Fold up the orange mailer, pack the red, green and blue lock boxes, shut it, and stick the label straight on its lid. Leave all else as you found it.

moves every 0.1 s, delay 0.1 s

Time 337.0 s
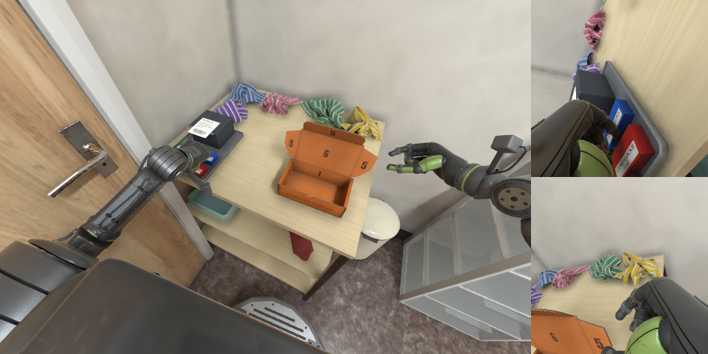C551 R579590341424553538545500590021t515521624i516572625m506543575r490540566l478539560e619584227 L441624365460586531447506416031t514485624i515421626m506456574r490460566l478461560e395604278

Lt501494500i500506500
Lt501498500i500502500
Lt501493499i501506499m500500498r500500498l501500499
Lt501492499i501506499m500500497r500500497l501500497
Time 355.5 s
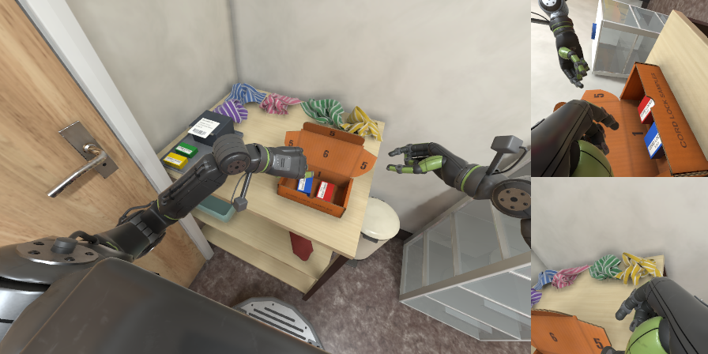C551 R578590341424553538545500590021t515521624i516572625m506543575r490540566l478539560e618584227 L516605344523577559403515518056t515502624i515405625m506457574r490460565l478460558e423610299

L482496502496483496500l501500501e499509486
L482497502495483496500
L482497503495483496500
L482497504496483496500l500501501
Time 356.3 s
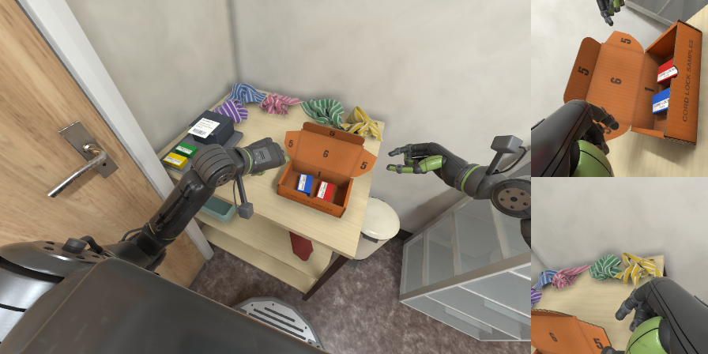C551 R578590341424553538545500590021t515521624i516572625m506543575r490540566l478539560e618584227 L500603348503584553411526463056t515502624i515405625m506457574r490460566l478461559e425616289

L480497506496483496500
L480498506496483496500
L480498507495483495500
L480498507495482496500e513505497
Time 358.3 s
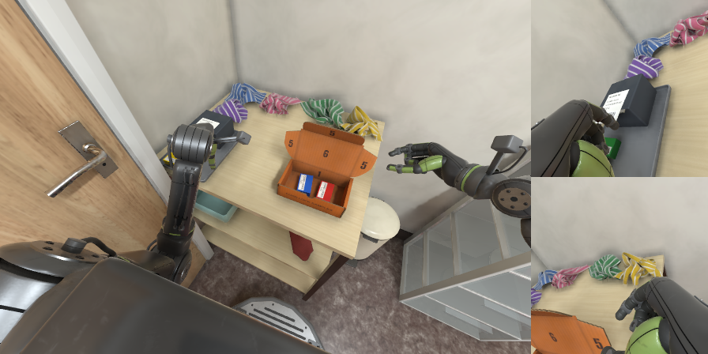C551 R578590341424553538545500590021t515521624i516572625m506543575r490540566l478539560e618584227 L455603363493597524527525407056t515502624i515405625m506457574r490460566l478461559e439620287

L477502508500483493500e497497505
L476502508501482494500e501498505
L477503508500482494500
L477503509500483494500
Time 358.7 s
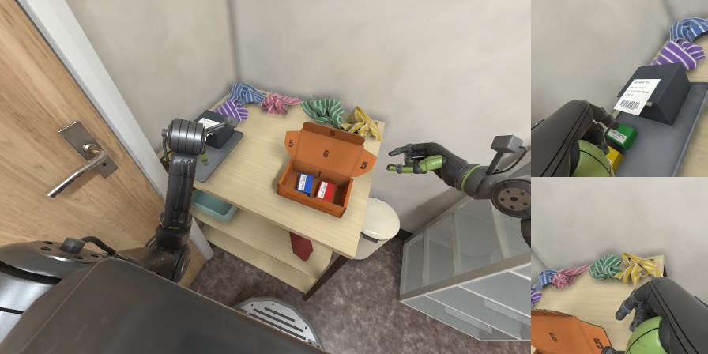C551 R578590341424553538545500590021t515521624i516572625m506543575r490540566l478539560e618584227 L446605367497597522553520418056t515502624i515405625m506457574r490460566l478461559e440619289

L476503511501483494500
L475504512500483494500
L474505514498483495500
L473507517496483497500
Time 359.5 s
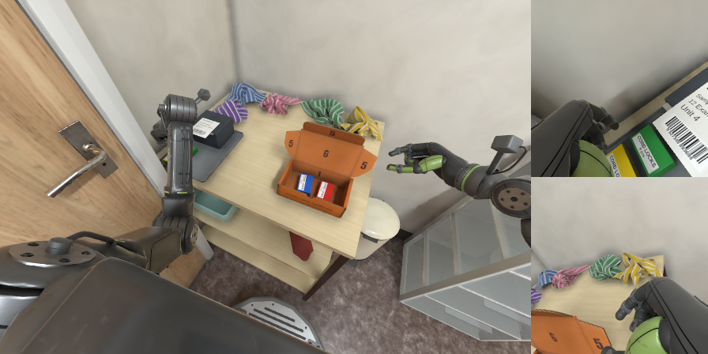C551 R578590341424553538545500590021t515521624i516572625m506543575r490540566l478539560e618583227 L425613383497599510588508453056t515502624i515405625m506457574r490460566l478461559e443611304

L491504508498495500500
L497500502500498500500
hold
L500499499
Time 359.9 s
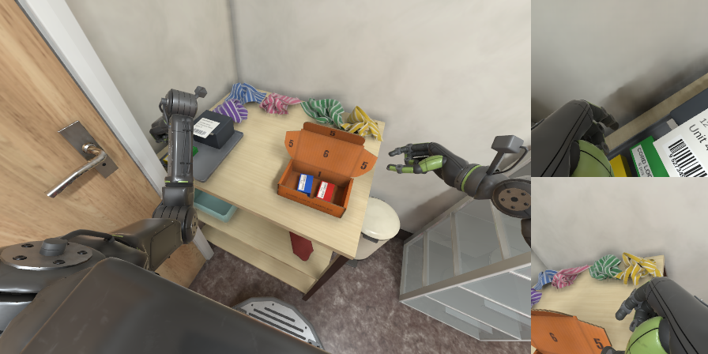C551 R578590341424553538545500590021t515521624i516572625m506543575r490540566l478539560e619583227 L423614385496600508590507457056t515502624i515405625m506457574r490460566l478461559e443609306

L500500499
L503503501
L508506504
L509509504500501500500
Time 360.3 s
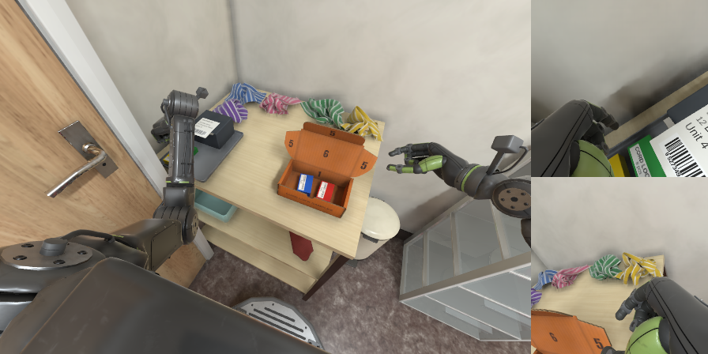C551 R578590341424553538545500590021t515521624i516572625m506543575r490540566l478539560e619583227 L424616386496600508590507457056t515502624i515405625m506457574r490460566l478461559e444609306

L507512503
L504515501
L501515500
L499513499
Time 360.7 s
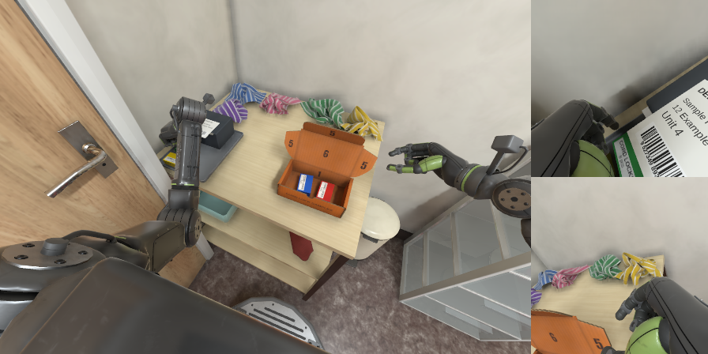C551 R578590341424553538545500590021t515521624i516572625m506543575r490540566l478539560e618583227 L427622387496600508589507456056t515502624i515405625m506457574r490460566l478461559e445610304

L499508499
L499503499
hold
hold
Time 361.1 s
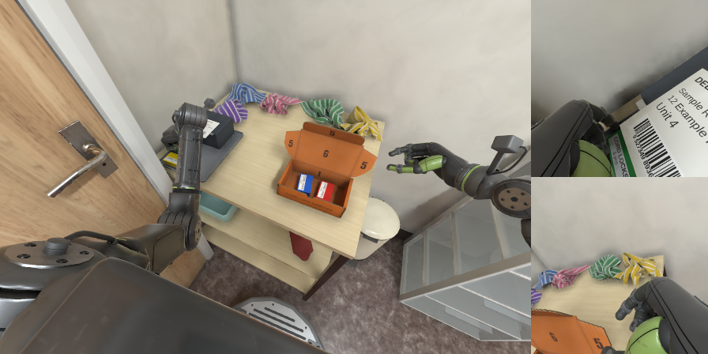C551 R578590341424553538545500590021t515521624i516572625m506543575r490540566l478539560e618583227 L426624388495600508589508456057t515502624i515404625m506457574r490460566l478461559e445611304

L499501500t500495500i499505500
Lt500488500i499512500
Lt500488500i500513500
Lt500498500i501505501
Lt501493500i501505500m500500498r500500498l500499498
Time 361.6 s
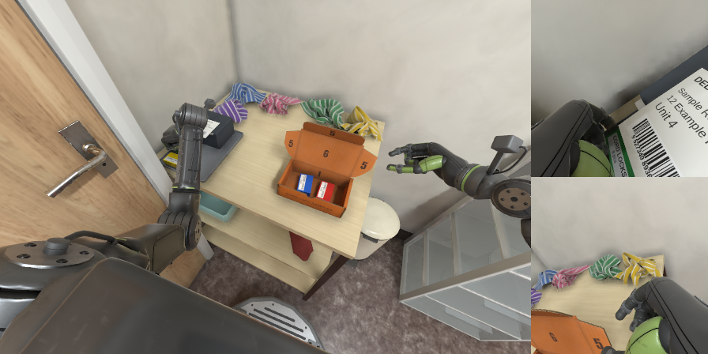C551 R578590341424553538545500590021t515521624i516572625m506543575r490540566l478539560e618584227 L426624388496600508589507456045t515494624i515413625m506457574r490460566l478461559e445611304

Lt501490500i501509500m500500497r500500497l501500497
Lm500500497r500500497l501499497
Lt500488500i500510500m500500497r500500497l501499498
Li500510500m500500497r500500497l501499498
Lm500500497r500500497l500500498
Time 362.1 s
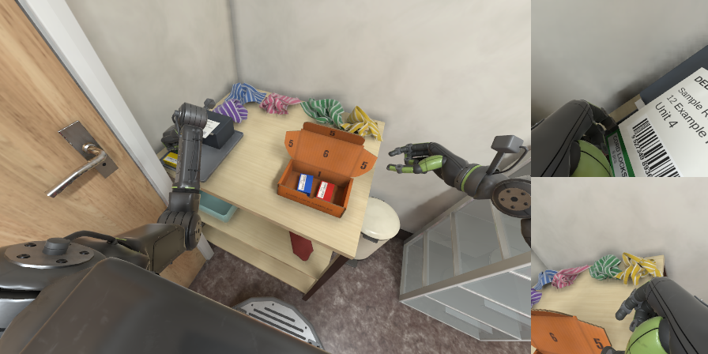C551 R578590341424553538545500590021t515521624i516572625m506543575r490540566l478539560e618583227 L426624387496600508589507456043t515493624i515413625m506456570r490460562l479460556e445611304

Lt501489500m500500497r500500497l500500498
hold
Lm500500497r500499497l500499498
hold
hold
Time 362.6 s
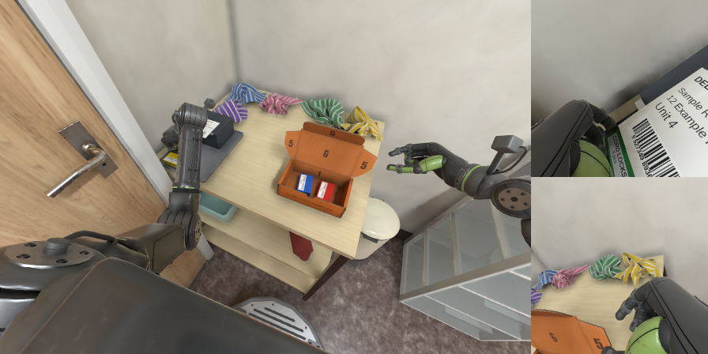C551 R578590341424553538545500590021t515521624i516572625m506543575r490540566l478539560e618583227 L426624387496600508589507456043t515493624i515413625m506456565r490459558l479459553e445611304

Lm500499498r500499499l500499499
L499500499
hold
Lr499499499
L499500500
hold
L499495499
L498484498
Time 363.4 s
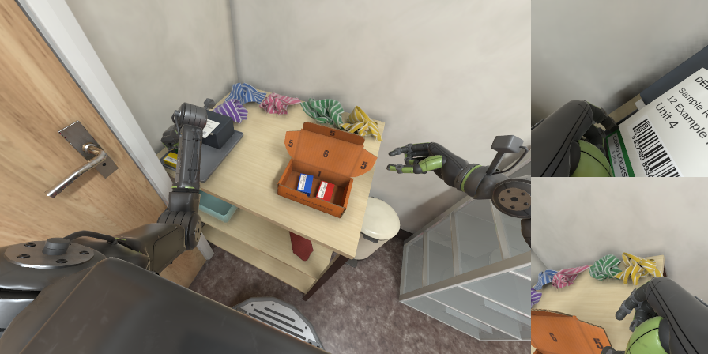C551 R578590341424553538545500590021t515521624i516572625m506543575r490540566l478539560e618583227 L426624387496600507589507456044t515493625i515413625m506455563r490458556l478458551e445611304

L499473491
L500466477
L505467471500503501500
L513477474500509502500
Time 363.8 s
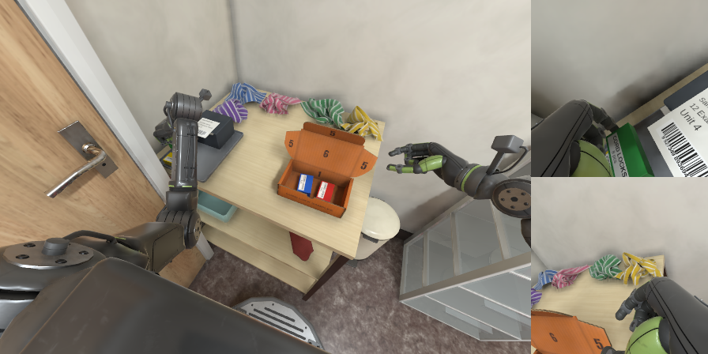C551 R578590341424553538545500590021t515521624i516572625m506543575r490540566l478539560e619583227 L427611380496600508589508455044t515493625i515413625m506455563r490458556l478458551e444611304

L520487481500514504500
L522491487500517504500
L522493489500518504500
L521494490501518504500
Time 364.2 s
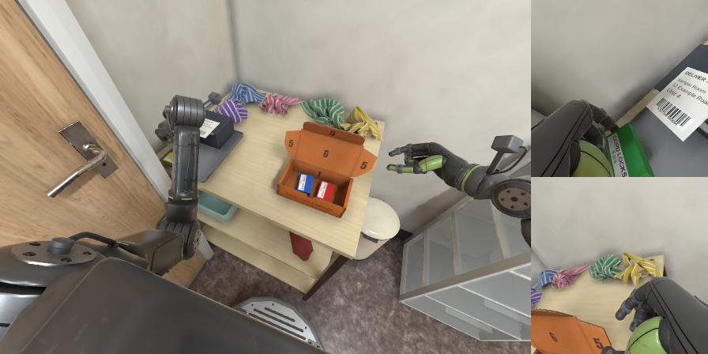C551 R578590341424553538545500590021t515521624i516572625m506543575r490540566l478539560e618583227 L436607373492599510575513435044t515493625i515413625m506455563r490458556l478458551e444615298

L521494490501518504500
L521494491500518504500
L521495492500518504500
L520495492501518504500
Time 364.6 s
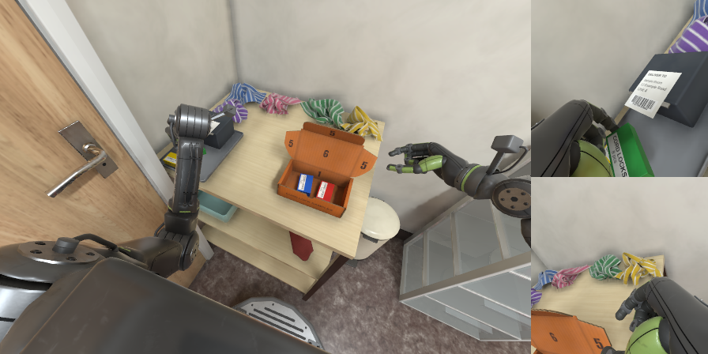C551 R578590341424553538545500590021t515521624i516572625m506543575r490540566l478539560e618583227 L445605369489598514553518417044t515493625i515413625m506455563r490458556l478458551e443617294

L520495492501518504500
L520496492501518504500
L520497492501518504500
L521498492500519504500
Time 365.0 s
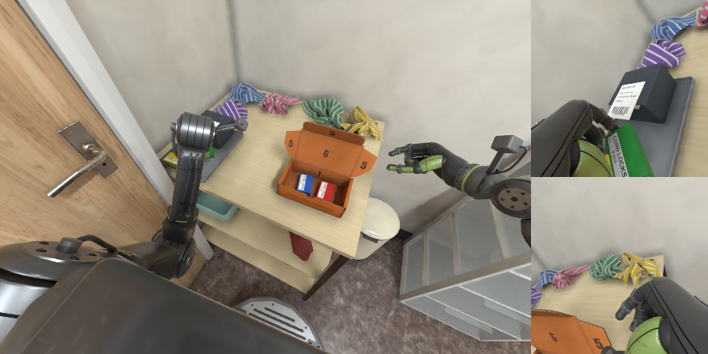C551 R578590341424553538545500590021t515521624i516572625m506543575r490540566l478539560e618583227 L454603366487597519527522406044t515493625i515413625m506455563r490458556l478458551e441618291

L521497492500519504500
L520498492501518504500e492501497
L519499492501517503500e491500497
L519499492500518503500
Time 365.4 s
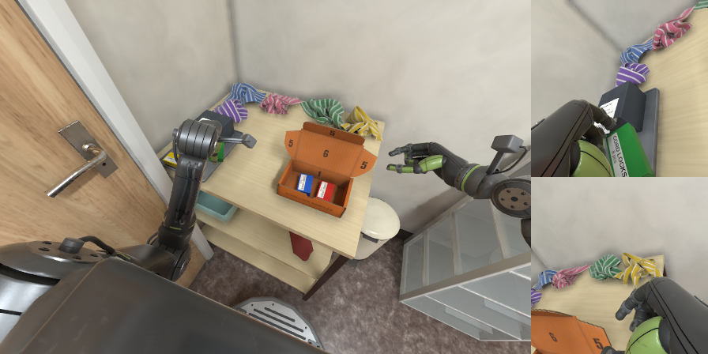C551 R578590341424553538545500590021t515521624i516572625m506543575r490540566l478539560e618583227 L463602363487596524499524403044t515493625i515413625m506455563r490458556l478458551e438619290

L519498492501518503500
L520499491501518503500
L519499491500519502500
L518499491500519502500
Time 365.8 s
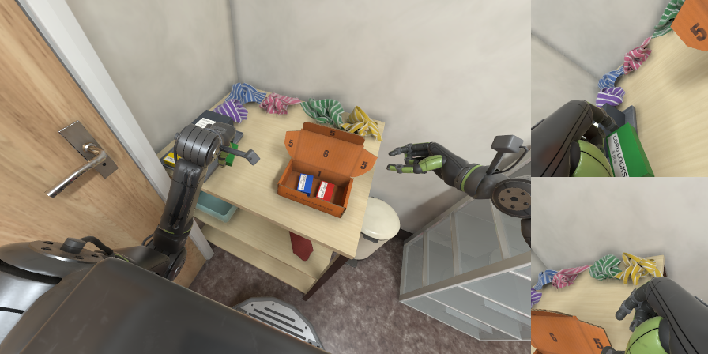C551 R578590341424553538545500590021t515521624i516572625m506543575r490540566l478539560e618584227 L472602359489595528471524407044t515493625i515413625m506455563r490458556l478458551e435619289

L517499491501518501500
L518499491500518501500
L517499491500518501500
L517499491500519501500
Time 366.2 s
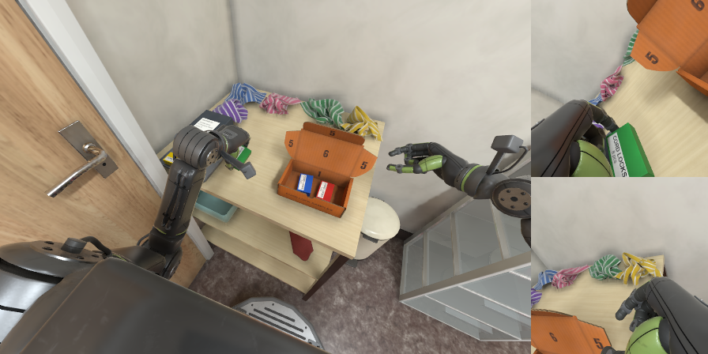C551 R578590341424553538545500590021t515521624i516572625m506543575r490540566l478539560e618584227 L480602356495595531446523419044t515493625i515413625m506455563r490458556l478458551e433618289

L517499491500519500500
L517499491500519500500
L517499491500518501500
L518499492500518501500
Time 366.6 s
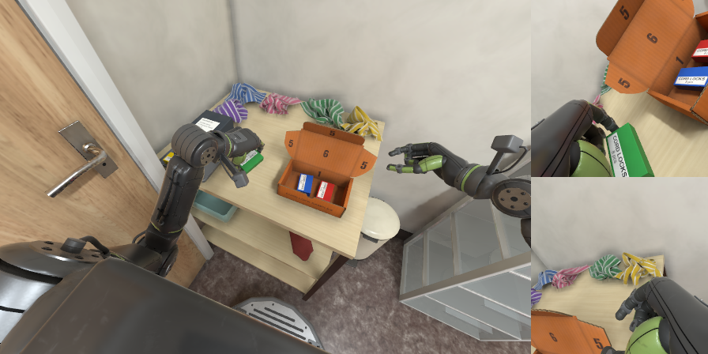C551 R578590341424553538545500590021t515521624i516572625m506543575r490540566l478539560e618584227 L489602352502595532425522438044t515493625i515413625m506455563r490458556l478458551e431617291

L518500492500519501500
L518499491500518501500
L519499491500518500500
L519499492500519500500
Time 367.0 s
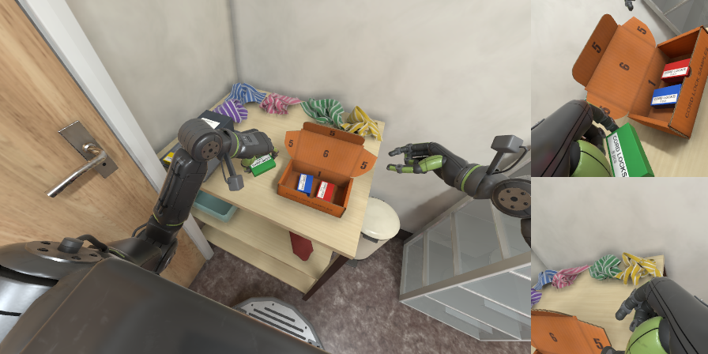C551 R578590341424553538545500590021t515521624i516572625m506543575r490540566l478539560e618584227 L498602348510595530410521462044t515493625i515413625m506455563r490458556l478458551e431615294

L520499492500519501500
L521499492499518502500e511495512
L523499492498518502500
L525500491498518502500
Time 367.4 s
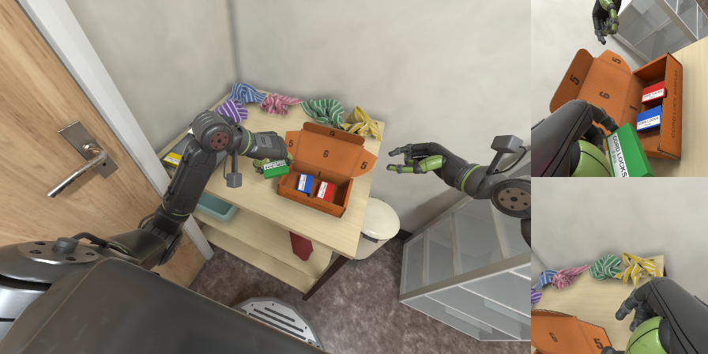C551 R578590341424553538545500590021t515521624i516572625m506543575r490540566l478539560e618584227 L507602344515596525402518489044t515493625i515413625m506455563r490458556l478458551e435613300

L527501491497518502500
L528501492497518503500
L528502493497518503500
L528503494497518502500
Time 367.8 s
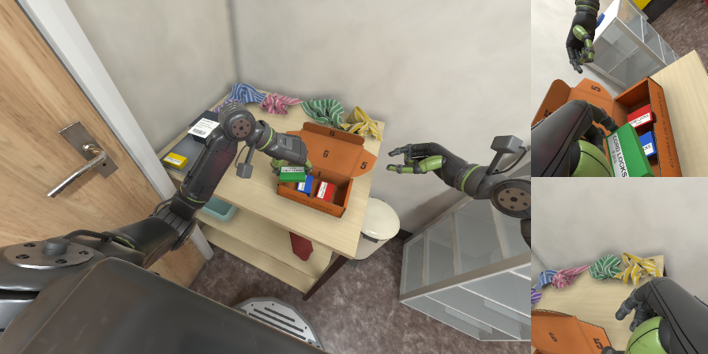C551 R578590341424553538545500590021t515521624i516572625m506543575r490540566l478539560e618584227 L520604340516597517402513516044t515493625i515413625m506455563r490458556l478458551e443608307

L527504496497518502500
L524505499497517503500e519485516
L521513503495514503500e514484516
L518529507492509504500e511487512
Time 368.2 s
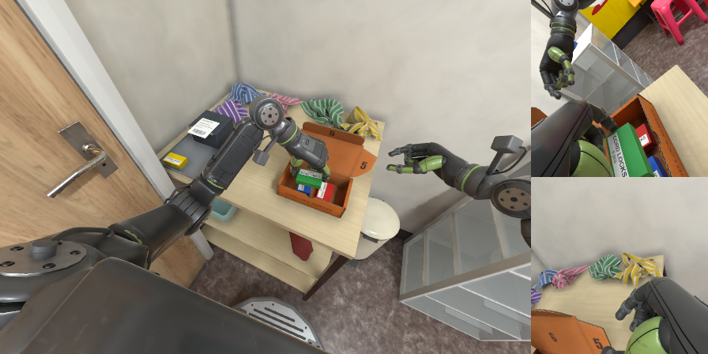C551 R578590341424553538545500590021t515521624i516572625m506543575r490540566l478539560e618584227 L531608340514599508409510540044t515493625i515413625m506455563r490458556l478458551e451602314

L513535508491505505500e507490508
L506526505494501503500e503495504
L500513501
L498504499500500500500
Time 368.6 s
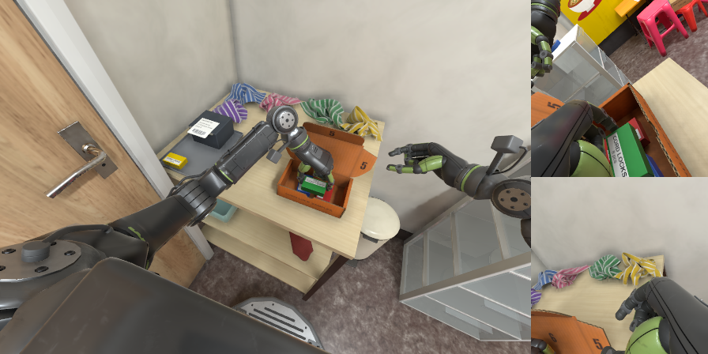C551 R578590340424553538545500590021t515521624i516572625m506543575r490540566l478539560e618583227 L535619341509600498410509542044t515493625i515413625m506455563r490458556l478458551e453600315

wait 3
Lt500494500i501506500
Lt500499500i500501500
Lt500502500i500498500
Lt500504500i500496500
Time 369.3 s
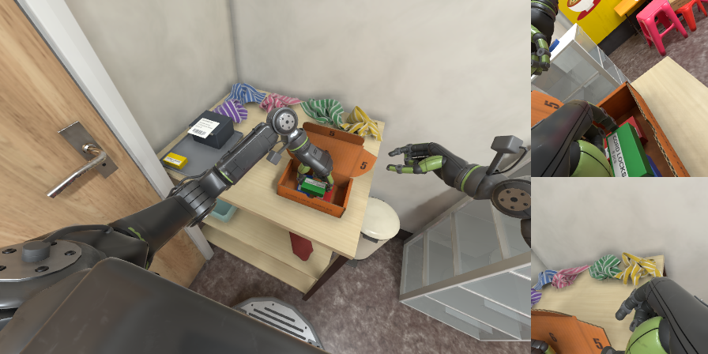C551 R578590341424553538545500590021t515521624i516572625m506543575r490540566l478539560e618583227 L535619341508600498410508543045t515494624i515412625m506455563r490458556l478458551e453600315

Lt500505500i500496500
Lt500504500
Lt500503500
Lt500503500
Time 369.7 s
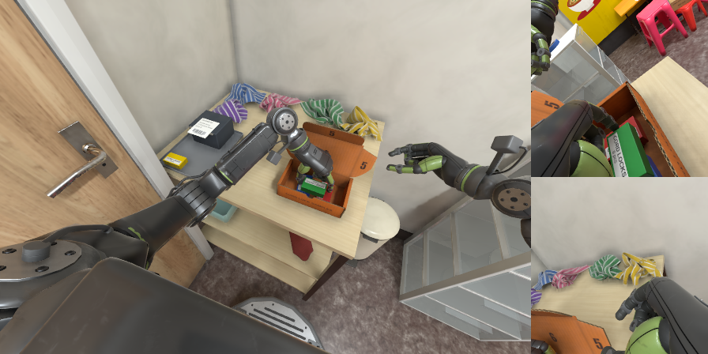C551 R578590341424553538545500590021t515521624i516572625m506543575r490540566l478539560e618583227 L535619341508600498410508543051t515498625i515408625m506455563r490458556l478458551e453600315

L498493500
L498480498
L495467495t500499500m500501504r500501502l501502502
L488458492t500499500m500502507r500502506l500501503
L483458493498497500500t500491500i500511500m500501510r500502509l501503508
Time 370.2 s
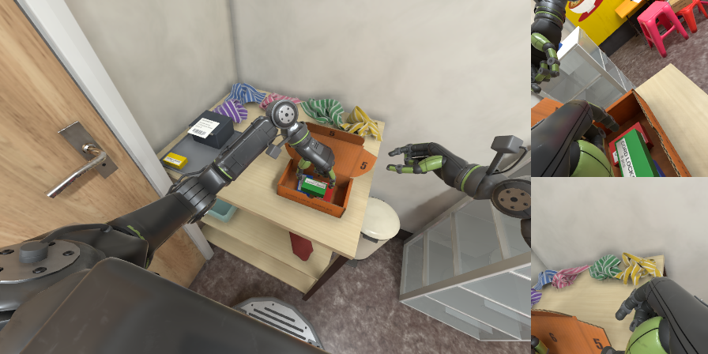C551 R578590341424553538545500590021t515521624i516572625m506543575r490540566l478539560e618583227 L533610340508600498410508543052t515499625i515408625m506456565r490458558l478459552e452596318

L483472500494491500500t500489500i500512500
L484483507491487499500t500490500i500512500m500499504r500500504
L484489510490485499500t500490500i500511500l500500501
L483490511490484500500t500491500i500505500
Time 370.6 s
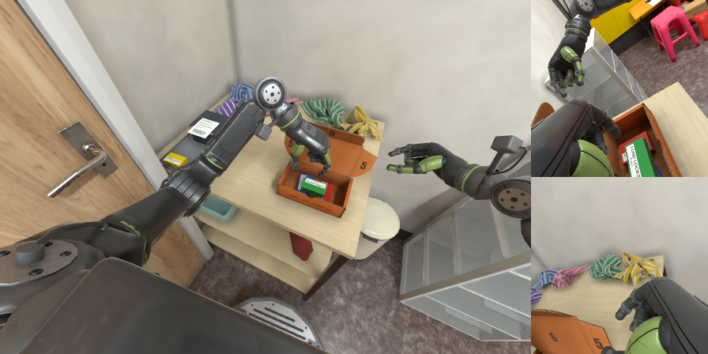C551 R578590341424553538545500590021t515521624i516572625m506543575r490540566l478539560e618584227 L526598341510599490405512528034t515488625i515421625m506457574r490460566l479461559e448595320

L483492510491484500500t500492500i500505500
L482493510491484500500t500499499i501505499
L481494511490484500500t500499500i500502500
L481494512490484500500t500497500i500503500
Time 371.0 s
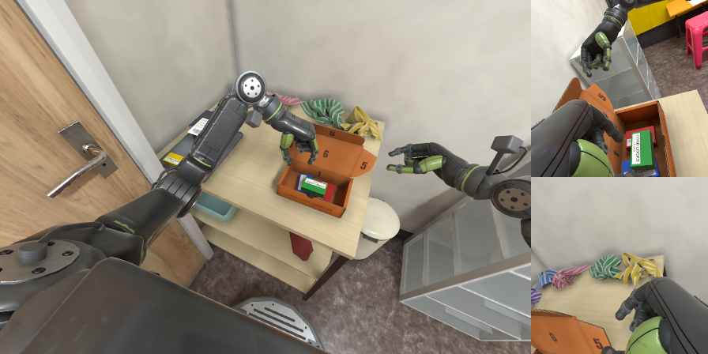C551 R578590341424553538545500590021t515521624i516572625m506543575r490540566l478539560e618583227 L519595346514597479401514502023t515481624i515428625m506456574r490460566l478461559e442596319

L482495512491485500500t500498500i500499500
L482495511491485500500t500496499i500503499
L482496511491484500500t499500500i500499500e492504496
L483497510491485500500t500501500
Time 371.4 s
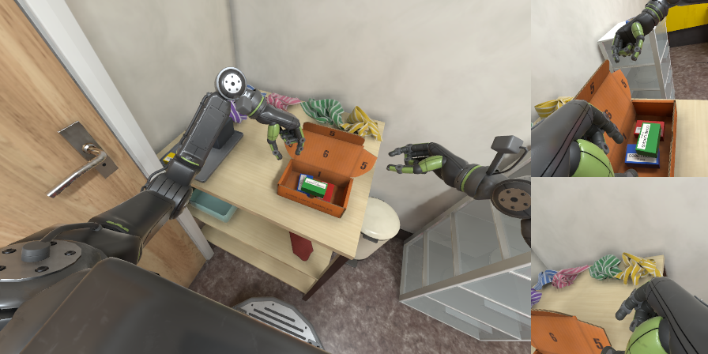C551 R578590341424553538545500590021t515521624i516572625m506543575r490540566l478539560e618584227 L512593351520593469404513476019t515477624i515430625m506456574r490460566l478461559e438597318

L484497509490485500500
L485496509490484499500
L487497509491484498500
L488498509491485497500
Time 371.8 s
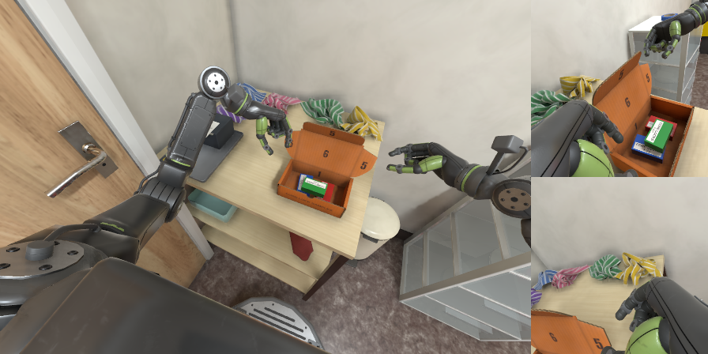C551 R578590341424553538545500590021t515521624i516572625m506543575r490540566l478539560e618583227 L506592355529587461413508452022t515479624i515428625m506456574r490460566l478461559e434599316

L489497509491486494500
L489497510491486492500
L490498511492486492500
L492498512492486492500
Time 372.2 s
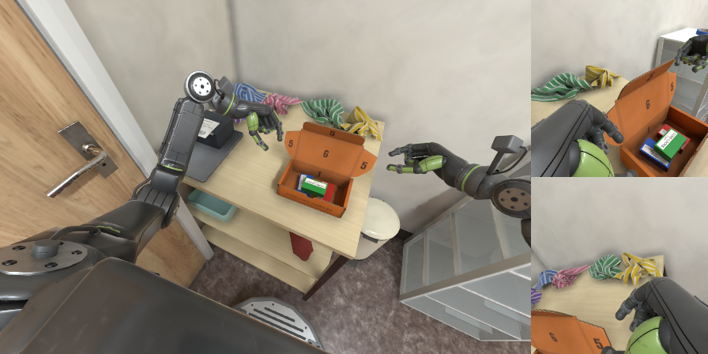C551 R578590341424553538545500590021t515521624i516572625m506543575r490540566l478539560e618583227 L502591360546578457426507433022t515479624i515428625m506456574r490460566l478461559e431602312

L494498514491486492500
L495499515491487492500
L497499515492487491500
L500499515492486491500
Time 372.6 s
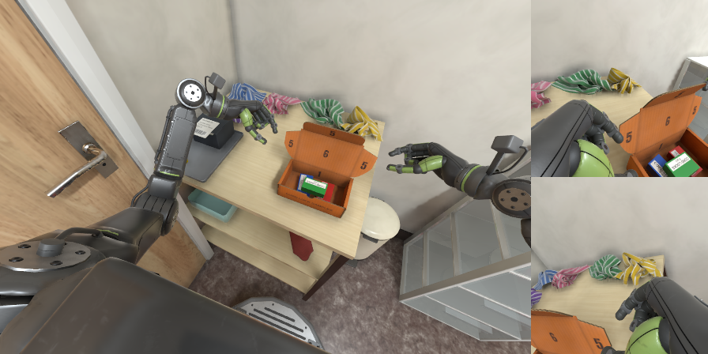C551 R578590341424553538545500590021t515521624i516572625m506543575r490540566l478539560e618583227 L501590367563566459442505418022t515479624i515428625m506456574r490460566l478461559e432605309

L503500516491486492500
L508502515492488494500
L514505512496493497500
L515505508
